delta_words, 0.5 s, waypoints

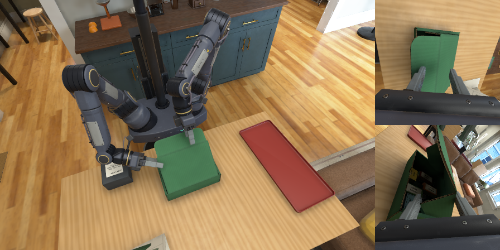R -167 767 399, 94 32 -6, 22 -76 -61, 67. L -33 679 468, 12 94 -33, 32 -35 -88, 50. Base. Camera 901, -5 78 62, 100 6 0

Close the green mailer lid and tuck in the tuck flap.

R right 0 tipaway 1 close 4 L down 51 away 2 tipnear 19 tipright 7 open 6 B500500500
